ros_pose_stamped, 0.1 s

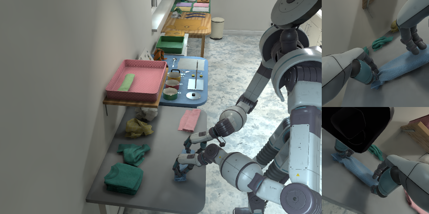R 461 94 785, 21 -5 -98, 98 -3 21, 24, tips 21 36 153, 30 80 155, 5 80 154. L 516 252 776, 24 1 -97, -96 12 -24, 0, tips 22 -52 153, 30 -72 154, 5 -65 154. Base. Camera 456 1285 1892, 13 -82 -56, -99 -15 -1
right_pose: {position: {x: 0.4614, y: 0.0937, z: 0.7849}, orientation: {x: 0.715, y: 0.692, z: 0.058, w: 0.088}}
right_gripper: {position: 0.0237}
right_thumb: {thumb_x: 0.0211, thumb_y: 0.0360, thumb_z: 0.1528}
right_index: {index_x: 0.0302, index_y: 0.0799, index_z: 0.1546}
right_middle: {middle_x: 0.0054, middle_y: 0.0805, middle_z: 0.1544}
left_pose: {position: {x: 0.5158, y: 0.2516, z: 0.7756}, orientation: {x: -0.659, y: 0.742, z: -0.076, w: 0.096}}
left_gripper: {position: 0.0000}
left_thumb: {thumb_x: 0.0218, thumb_y: -0.0523, thumb_z: 0.1528}
left_index: {index_x: 0.0297, index_y: -0.0715, index_z: 0.1543}
left_middle: {middle_x: 0.0054, middle_y: -0.0646, middle_z: 0.1544}
base: {forward: 0.0000, left: 0.0000, turn_left: 0.000}

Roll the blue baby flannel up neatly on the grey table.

right_pose: {position: {x: 0.4616, y: 0.0937, z: 0.7833}, orientation: {x: 0.710, y: 0.696, z: 0.058, w: 0.090}}
right_gripper: {position: 0.0238}
right_thumb: {thumb_x: 0.0213, thumb_y: 0.0360, thumb_z: 0.1528}
right_index: {index_x: 0.0302, index_y: 0.0800, index_z: 0.1546}
right_middle: {middle_x: 0.0054, middle_y: 0.0806, middle_z: 0.1543}
left_pose: {position: {x: 0.5160, y: 0.2518, z: 0.7750}, orientation: {x: -0.659, y: 0.742, z: -0.076, w: 0.095}}
left_thumb: {thumb_x: 0.0226, thumb_y: -0.0589, thumb_z: 0.1507}
left_index: {index_x: 0.0295, index_y: -0.0667, index_z: 0.1528}
left_middle: {middle_x: 0.0057, middle_y: -0.0627, middle_z: 0.1533}
base: {forward: -0.0001, left: 0.0000, turn_left: 0.000}
